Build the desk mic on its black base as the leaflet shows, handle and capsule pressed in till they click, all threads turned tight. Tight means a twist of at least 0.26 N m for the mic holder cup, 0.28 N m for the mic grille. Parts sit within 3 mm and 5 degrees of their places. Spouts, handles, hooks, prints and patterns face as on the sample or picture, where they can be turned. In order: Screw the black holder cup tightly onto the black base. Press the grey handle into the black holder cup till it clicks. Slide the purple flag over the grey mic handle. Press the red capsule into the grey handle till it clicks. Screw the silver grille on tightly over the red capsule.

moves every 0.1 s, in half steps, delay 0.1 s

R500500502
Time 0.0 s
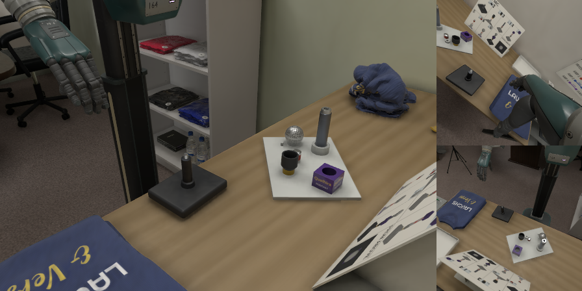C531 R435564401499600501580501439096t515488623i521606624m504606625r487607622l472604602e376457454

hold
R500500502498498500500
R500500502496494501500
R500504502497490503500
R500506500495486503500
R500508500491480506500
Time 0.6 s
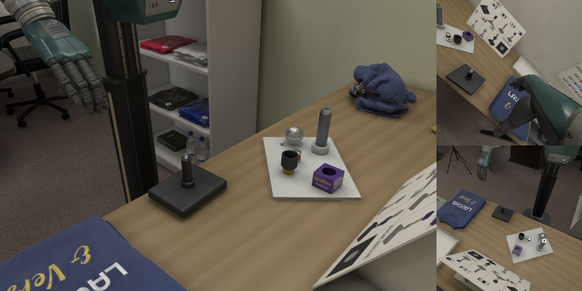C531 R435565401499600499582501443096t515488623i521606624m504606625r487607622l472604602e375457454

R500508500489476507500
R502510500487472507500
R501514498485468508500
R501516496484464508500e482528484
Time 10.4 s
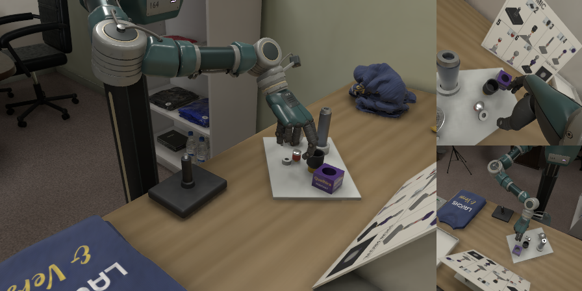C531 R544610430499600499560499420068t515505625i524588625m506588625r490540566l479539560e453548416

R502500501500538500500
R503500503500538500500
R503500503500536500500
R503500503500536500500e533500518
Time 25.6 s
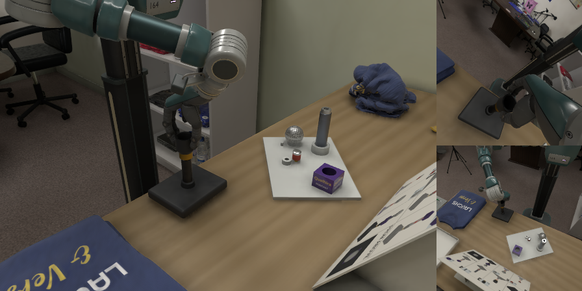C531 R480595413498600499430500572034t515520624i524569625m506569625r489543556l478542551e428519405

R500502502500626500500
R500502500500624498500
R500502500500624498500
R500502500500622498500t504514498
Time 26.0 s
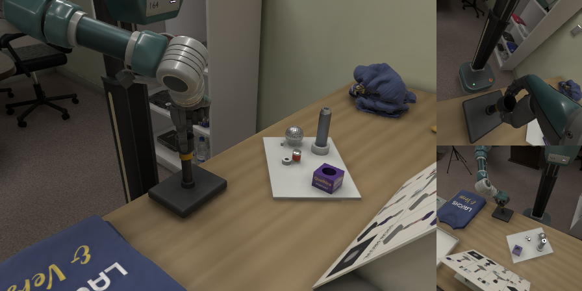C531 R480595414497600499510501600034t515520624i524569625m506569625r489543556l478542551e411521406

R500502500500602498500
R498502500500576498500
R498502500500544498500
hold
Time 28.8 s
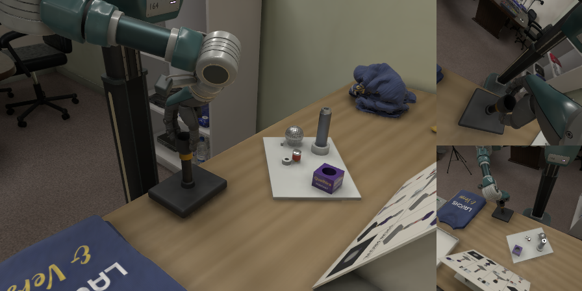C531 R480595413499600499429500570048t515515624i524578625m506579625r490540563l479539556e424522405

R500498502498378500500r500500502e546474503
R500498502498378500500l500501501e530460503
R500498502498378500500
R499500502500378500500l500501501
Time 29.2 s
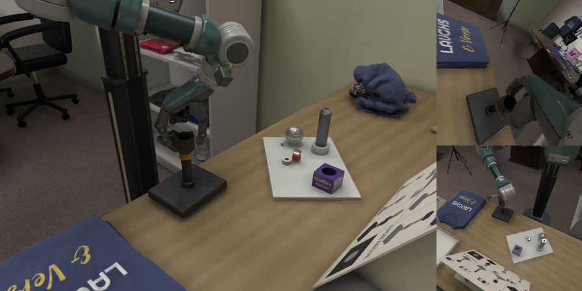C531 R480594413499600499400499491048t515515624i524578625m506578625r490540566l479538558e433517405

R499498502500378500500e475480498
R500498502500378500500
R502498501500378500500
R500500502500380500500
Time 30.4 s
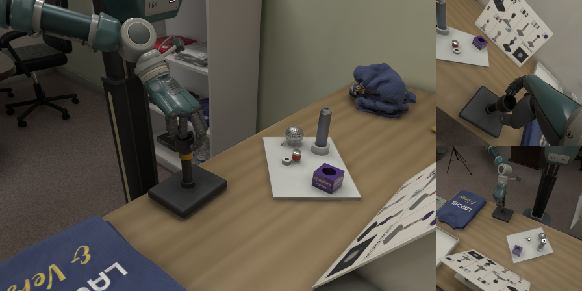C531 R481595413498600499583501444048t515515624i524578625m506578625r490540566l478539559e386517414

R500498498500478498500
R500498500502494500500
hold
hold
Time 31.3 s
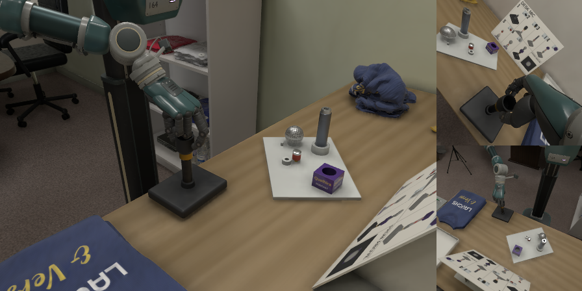C531 R481595412499600499590501456040t516519624i524574625m506574625r490540566l478539559e381518416

R500498502498516500500t500504500i500495500m500495500
R501500504500524500500t500499500i500495500m500495500
R501500504500542500500t500501500i500499500m500499500
R499500502500564500500t501507499i499497499m500498499r500500499
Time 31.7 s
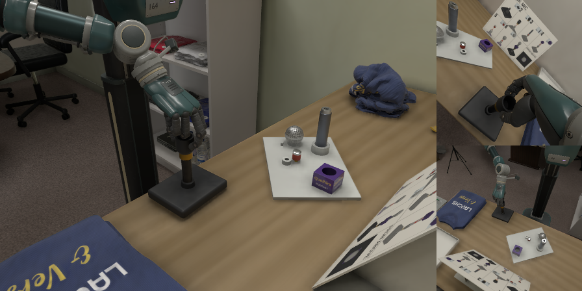C531 R481595412499600499583500444036t514519625i524570626m506570626r490540566l478539559e383518415

R499500502500588502500t502513498i499496499m500496498r500500497l501501498
R499502502500604502500t502515497i499494499m500494498
R499502502500612500500i499493498r500500497l501501497
R498500500498614500500t502514497i499492498m500493498r500500497
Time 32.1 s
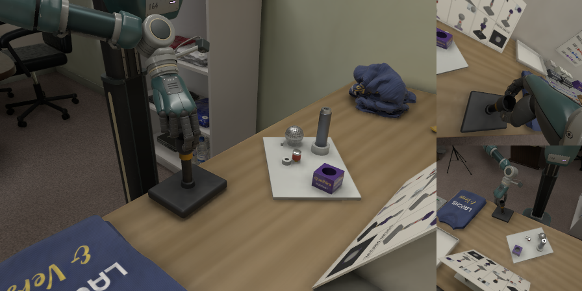C531 R481595412499600499533500406034t514521624i524571626m506570625r490540564l479540557e397517409

R498500500499614502500l500500498
R499500502500614502500i499493499r500500497l500500498
R499500502500614502500e581510496
R497500503500614502500t503514497r500501497l500501498e574488500
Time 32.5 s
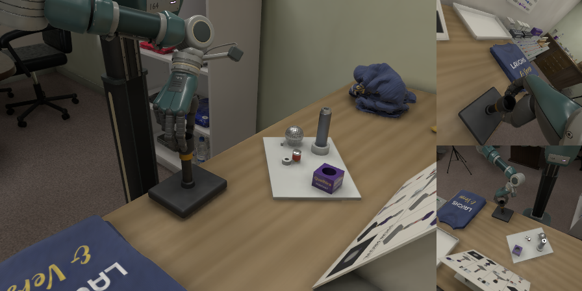C531 R480595412500600498455498411034t514521624i524570625m507570625r490540560l479540555e419520405

R499500502500616502500
R499500502500616502500
R499502502500614500500t503515497r500501498l500501498
R499500502500614500500
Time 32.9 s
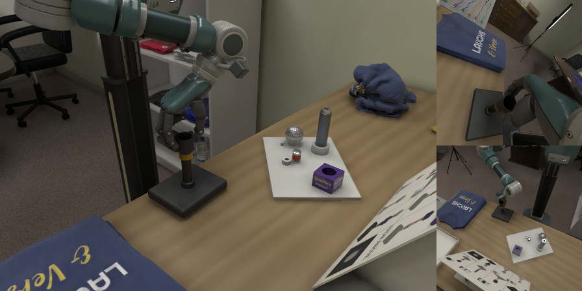C531 R480595413498600498405498470034t514521624i524570625m507569625r490541558l478541553e431520405

R499500502500616500500
R499500502502616500500t504515497r500501499
R499500502500616498500e478456495
R499500502500616498500
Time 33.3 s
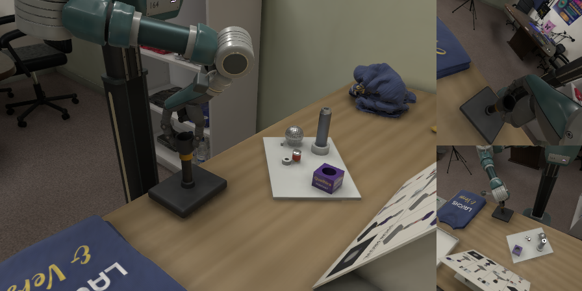C531 R480595413497600499412498548034t515521624i524570625m507569625r490542556l478542551e429524405

R500500502500616498500
R500500500501616498500
R500500500500616498500
R498500500500616498500
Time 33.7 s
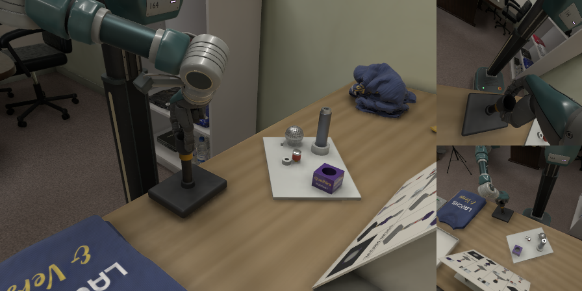C531 R480595413497600499474500597034t515521624i524570626m506569625r490542556l478542551e420519405

R498500500500614498500
R498500500500612498500
R500500500500596498500
R498500500500574498500
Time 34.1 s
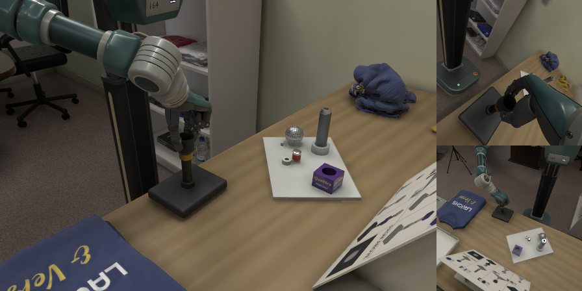C531 R480595414497600500550501587034t514521624i524570626m506570625r490542556l478542551e401520408

R499500502500542498500
hold
R499500502500504498500
hold
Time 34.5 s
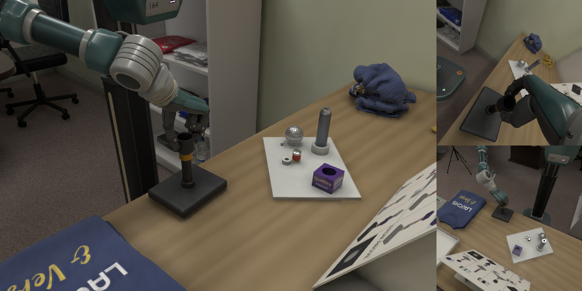C531 R480596413498600501570501572034t514521624i524570626m506570625r490542556l478542551e392520411

Rt503511499i499495499m500496499
R499500502498498499500t501504500i500498500m500498500
R499500502498494499500t500499500i500501500m500501500
R499500502500482500500t500499500i500501500m500501500
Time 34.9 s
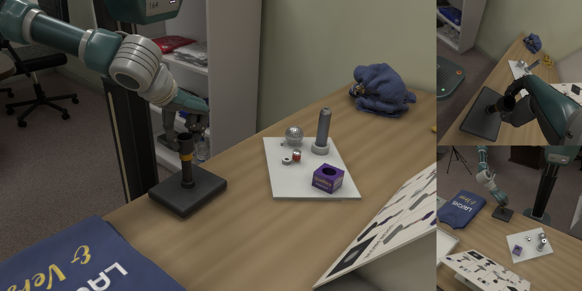C531 R480596414498600500569501572035t514520625i524570626m506570625r490542556l478542551e392520411

R499500502500468500500t500498500i500502500m500502500
R500500502500442500500t500498500i500502500m500502500
R499498502498416500500t500494500i500507500m500507500r500499501l500499501e575496477
R500498502498396500500t500496500m500507500r500497503l500500503
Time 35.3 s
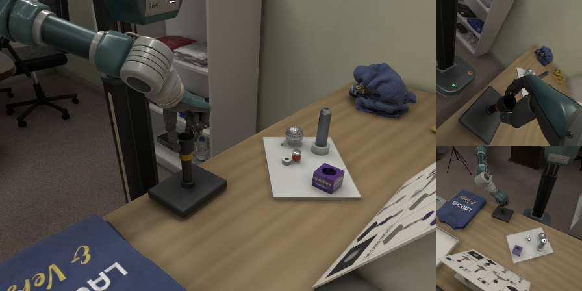C531 R480596414498600500544501590040t514518624i524573626m506573625r490542556l478542551e397520409

R500496502500384498500t501498500m500505500r500499506l500499504
R501498504500378500500r500499505l501497504
R499498502500378500500l501498504
R499498502498378500500r500500502
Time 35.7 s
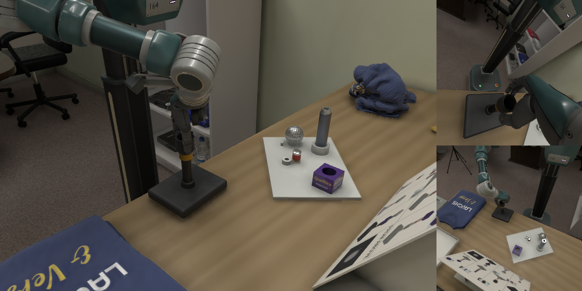C531 R480595413499600499464500593048t515515624i524579626m506579625r490540562l478540556e416520405

R499498502498378500500i500499500r500500502e570486501
R500498502498378500500r500500502l500500502
R500498500498378500500r500500502
R498498500498378500500r500500502
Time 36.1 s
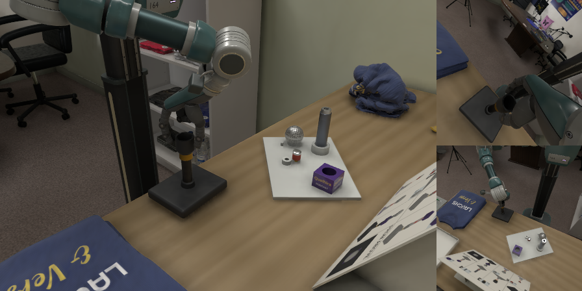C531 R480595413499600499406499533048t515515624i524578626m506579625r490540564l479539558e430518405

R498498500498378500500
R500498502500378500500e494478500
R500500502500380500500
R501500504500380500500
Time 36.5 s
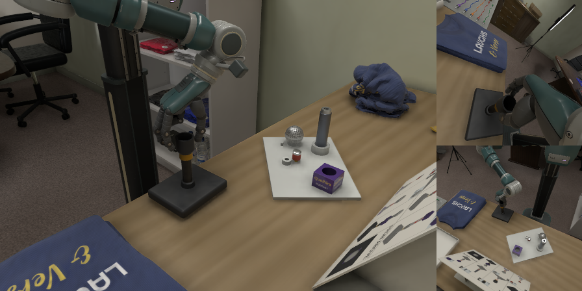C531 R480594412499600499414499449048t515515624i524578626m506579625r490540566l479539559e432515405

R501500504498380500500e444482498
R501498504500378500500
R501498504500378500500e386514506
R500498502500378498500e358530517
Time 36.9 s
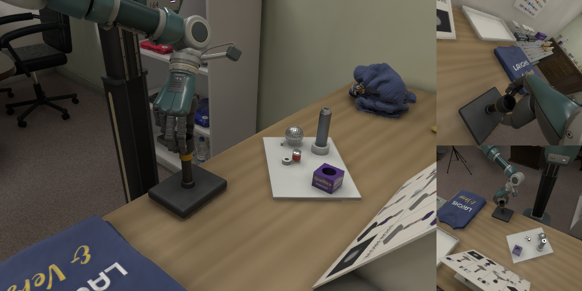C531 R481595412499600499482499402048t515515624i524578626m506579625r490540566l479539559e422511405

R500498500500380498500
R500498502500386498500
R501498504500394498500
R501498504500408498500
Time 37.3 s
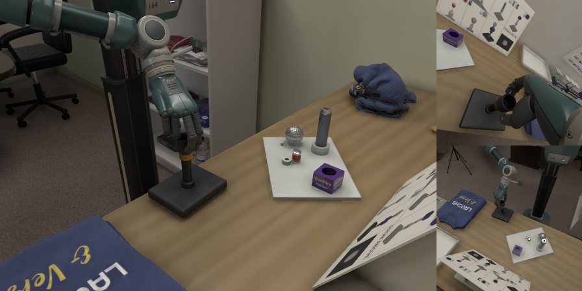C531 R480595413498600499561501421048t515515624i524578626m506579625r490540566l479539559e394516410

R502498500499424496500
R501498498499450496500
R501498498500478498500
R500498502
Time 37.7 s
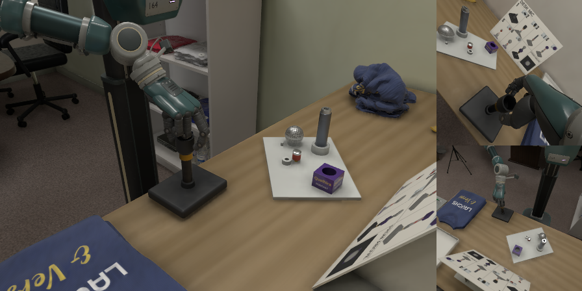C531 R481595413499600498590500457048t515515624i524578626m506579625r490540566l479539559e382518416

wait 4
R499500502
hold
hold
Rt500501500i500498500m500499500
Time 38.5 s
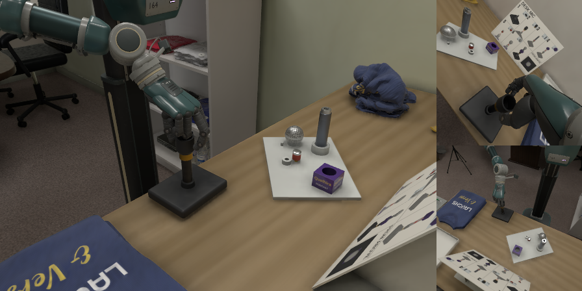C531 R480595412499600499590501457048t515515624i524578626m506579625r490540566l479539559e381518416

Rt500505500i500494500m500495500
R501500504500504500500
R501500504500506500500t500505500i500494500m500495500
R499500504500510500500t500504500i500493500m500495500
R499500502500516500500t500499500i500493500m500495500
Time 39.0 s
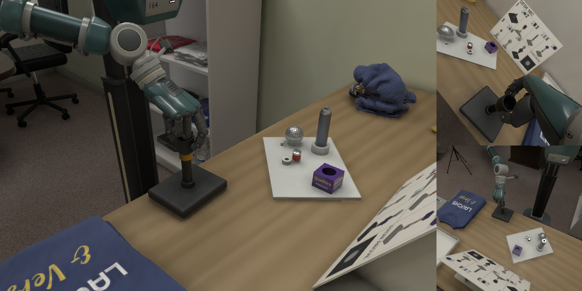C531 R480596412499600499589501455038t515519625i524571626m506573625r490540566l479539559e382518416

R500500502500524500500t500499500i499498500m500495500
R499500502500542502500t501504499i499496499m500499499
R497500503500564502500t501510498i499494498m500497498r500501498l500500499
R497502503500588500500t501515498i499492498m500495498r500500497l501500497
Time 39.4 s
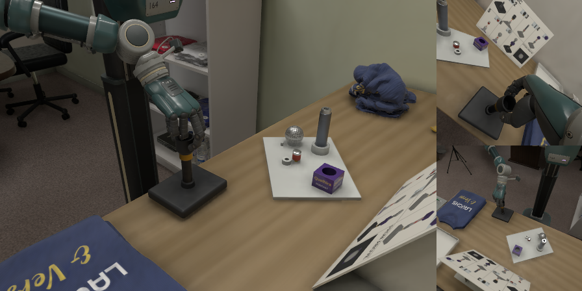C531 R481595412499600499576501435036t515520624i524570626m506571626r490540566l479539559e384518414

R499502502498604500500t501513498i498491498m500493498
R499500502499612502500r500500497
R498500500500614502500i498491498r500500497l501500498
R496500501500614500500l500500498
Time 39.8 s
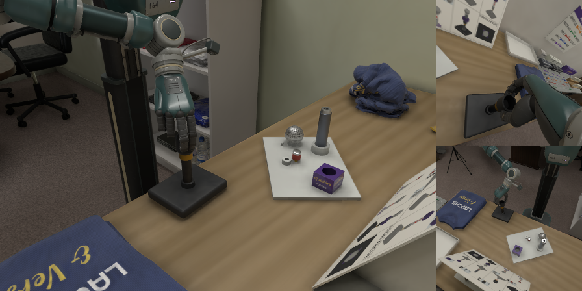C531 R481595412499600499514499401034t515521624i524569626m506571625r490540562l479539556e403517407

R497500503498614500500r500500497l500500498
R497502503499614502500l500500498
R497502505500614502500e576488500
R497500505500614502500r499501498l500501498
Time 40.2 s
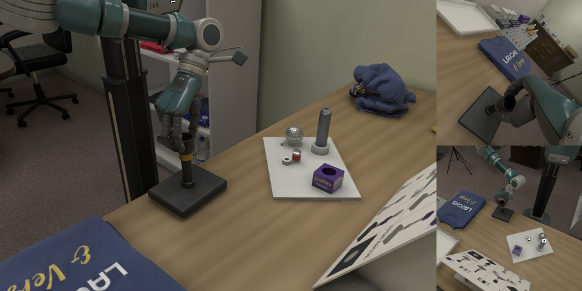C531 R480595412499600498438498422034t515521624i524569626m506570625r491540559l479539554e423521405

R497500503500614502500
R497502505500614500500
R497500505500614500500r500501498l500501499
R499500504500612500500e506470499
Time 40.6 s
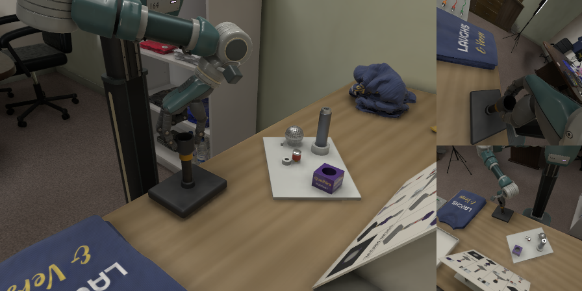C531 R480595413498600498400498491034t515520624i524568626m506570625r490541558l479540552e431521405

R499500502500612500500
R499500502498614499500t501514497i499493498m500496499r500502499l500501499
R499500502500614498500
R499500502500614500500
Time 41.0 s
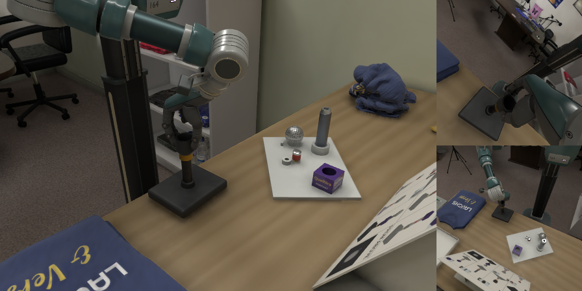C531 R480595413498600499424499565034t514520624i524568626m506570625r490542556l478542551e429518405

R500500502500614500500
R500500502500614498500
R500500502500612498500
R500500502498612499500
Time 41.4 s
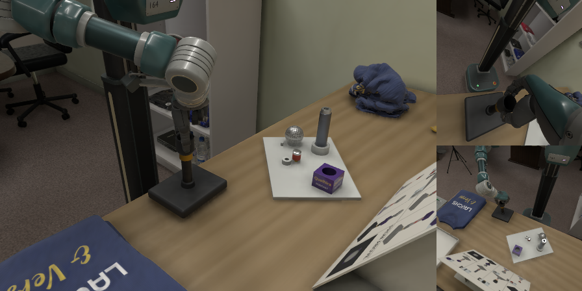C531 R480596413498600500495500600034t513521624i524568625m507570625r490543556l478542551e414521405

R500500502498610499500t504513498
R500500500500594498500
R500498500500572498500
R500498502500540498500
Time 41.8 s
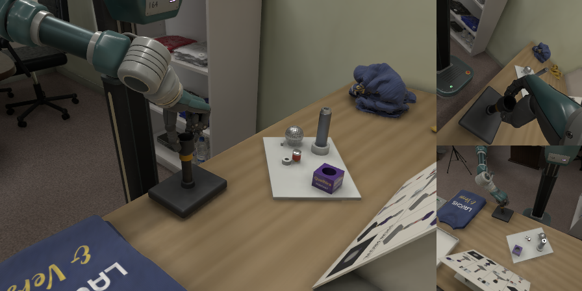C531 R480596414498600501561501579034t514521624i524569625m507571625r490543556l478542551e396521409

R499500502498516499500
hold
hold
R499500502500496500500t502510499i499494499m499496499
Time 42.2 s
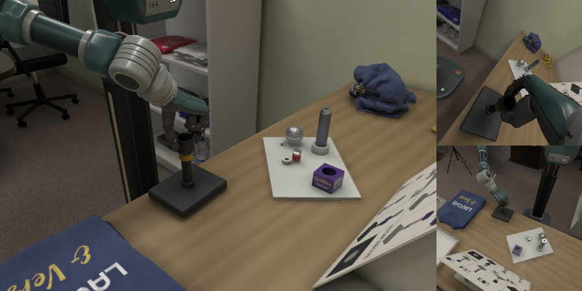C531 R480596414498600500571501571034t514521624i524569625m507571625r490543556l478542551e392520411

R499500502500492500500t501503500i500498500m500498500
R499500502500482500500t500499500i500501500m500501500
R499500502498468500500t500499500i500501500
R499500502498442500500t499498500i500501500m500502500e551496481
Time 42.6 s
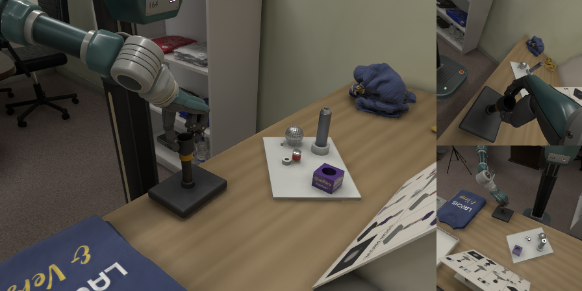C531 R480596413498600500564501577036t515520624i525571626m506572625r490543556l478542551e393520410

R499500502500416500500t499497500i500502500m500502500
R500496502500394500500t500494500i500507500m500506500r500499501l500499501
R501498504500384500500t500496500i499508499m500506500r500499502
R501498504498380500500t501498500i499505500m500504500r500498506l501498505
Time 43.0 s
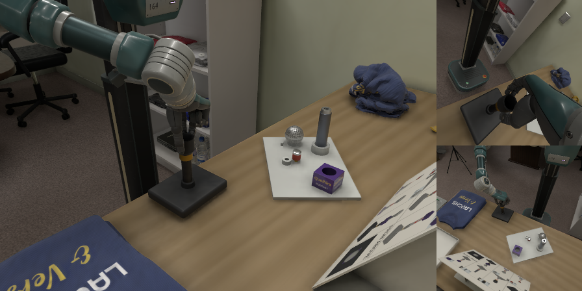C531 R480596413499600499506501600045t514516624i524575626m506576625r490543556l478541551e406520406

R499498504498378500500r500499504l501499504
R499498502499378502500i500499500r500497504l501499506e582490498
R499498502499378502500r500499505
R500498502498378500500l500499504
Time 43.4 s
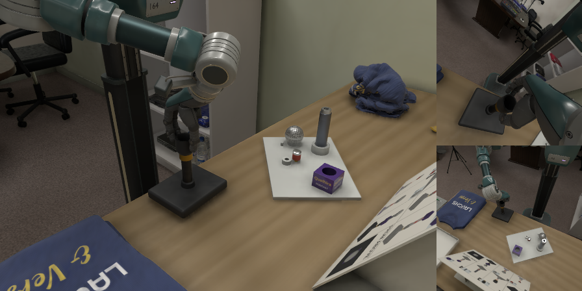C531 R480595413499600499429500570049t515515624i524578626m506579625r490540561l479540557e424520405

R499500502500376500500l500500502
R499500502500378500500r500500502l500500501e523486502
R500500502498378500500r500500501
R500498502498378500500
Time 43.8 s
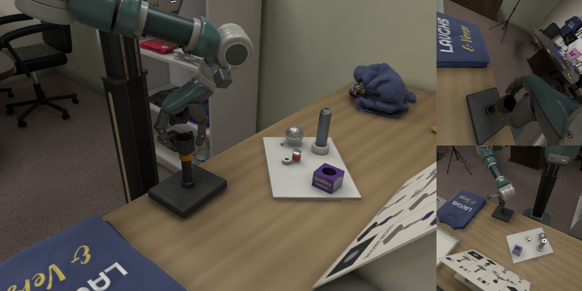C531 R480595412499600499400499490048t515515624i524578625m506579625r490540566l478539559e432518405

R500498502498378500500e479480499
R500498502500380500500
R500500502500380500500e442478498
R501500504500378500500
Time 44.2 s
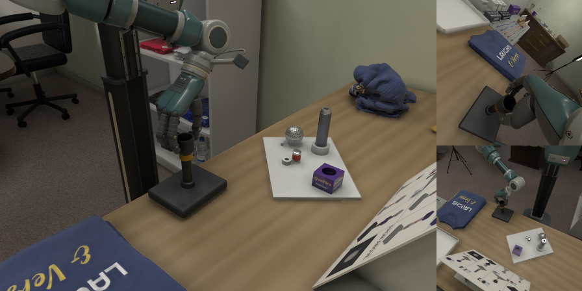C531 R480595412499600498443498418048t515515624i524578625m506579625r490540566l478539559e429514405

R501498504500378500500e390512507
R501498504500378500500e360532517
R499500502498380499500
R500498502498386499500
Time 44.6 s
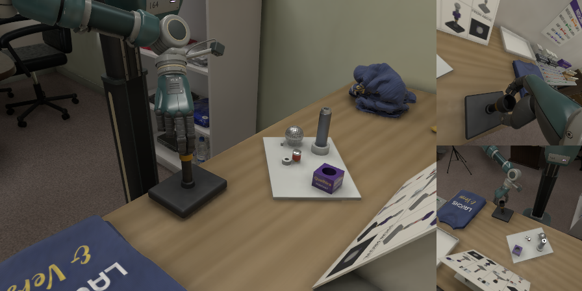C531 R480595412498600499526500403048t515515624i524578625m506579625r490540566l478539559e408514406

R500498502500394498500
R502498501501408498500
R502498500501424498500
R502498500500450498500
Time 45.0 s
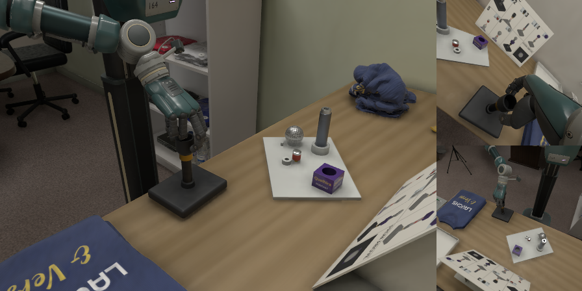C531 R480596413498600499583501444048t515515624i524578625m506579625r490540566l478539559e385517414

R500498500500478498500
R500498502500494498500
hold
Rt500501500i500499500m500499500
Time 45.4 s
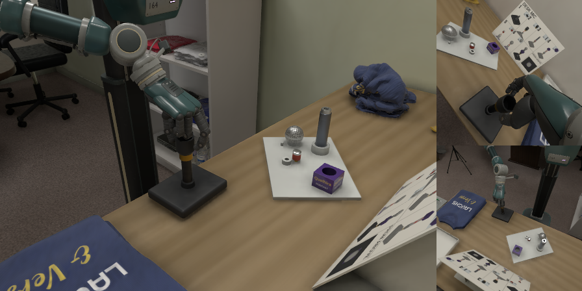C531 R481596412499600498591501459048t515515624i524578625m506579625r490540566l478539559e381518416

R499500502500502500500t500505500i500495500m500495500
R499500502500504500500
R499500502500506500500t500505500i500495500m500495500
R499500504500508500500t500504500i500495500m500495500
R501500504500514500500t500504500i500495500m500495500
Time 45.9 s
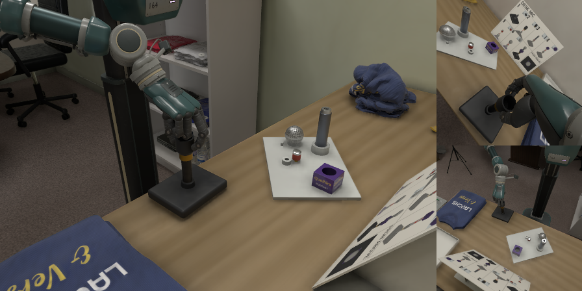C531 R480596412499600498590500456039t515519624i524573625m506574625r490540566l478539559e381518416

R501500504500520500500t500499500i500499500m500495500
R500500502500534500500t501509499i499496499m500496499
R499500502500554500500t503525493i498489497m500489496r500501498l501500498
R499500502500580500500t505540485i498481494m499483492r500500497
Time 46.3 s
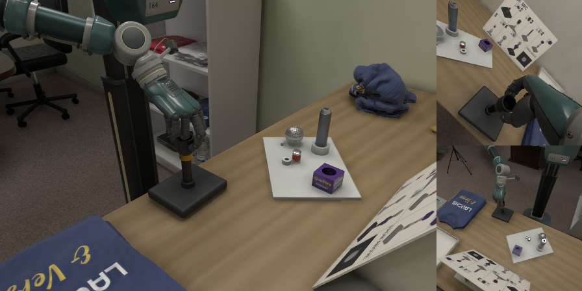C531 R481596412499600499582500443036t514519625i524571626m506570626r490540566l478539559e384518415

R500500502500604500500t506541483i498479493m499481491l501500497
R500500502500618500500t506541483i497477493m499479491r500500497
R500500502500624500500i497478493m499480492r500500497l500500498
R500500500500624500500r500500497l500500498
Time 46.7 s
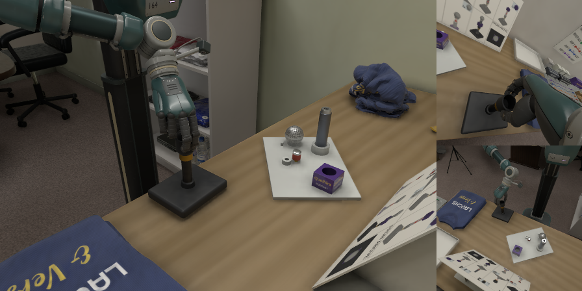C531 R480596412500600499529499404032t514523624i524570625m506569625r490540563l479539556e401518408

R500500500500624502500r500500497l500500498
R499500502500622502500e592514498
R499502502500622502500m500481492r500501497l500501498e584480500
R499502502500624502500e566470502
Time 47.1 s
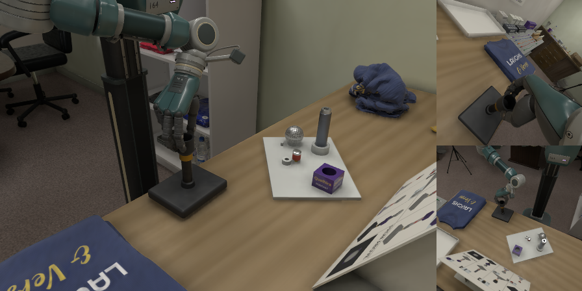C531 R480595413500600498446498416032t514522624i524569625m505569625r491540559l479540554e423521405

R499500502500624502500
R499500502502624500500t507542482r499501499l500501498
R499500502501624498500e504496499
R499502502501624498500
